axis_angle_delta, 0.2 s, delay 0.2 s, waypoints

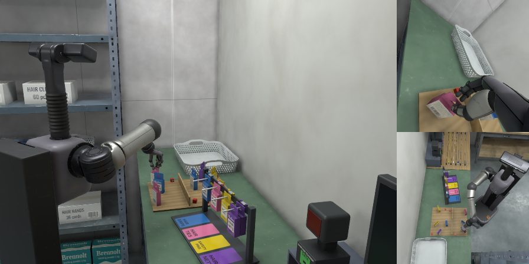R 619 66 114, 0 0 -100, 99 -15 0, 14, tips 12 26 104, 20 52 106, 5 53 106, -8 34 55. Base. Camera -597 -968 721, 82 52 -26, 54 -84 1

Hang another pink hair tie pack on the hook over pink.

position: 0.0 -0.1 0.0; gripper: 0.2; thumb: 0.0 0.5 0.0; index: 0.0 -0.6 -0.1; middle: 0.0 -0.7 0.0; ring: 0.0 0.0 -0.1
base: 0.1 0.0 0.0
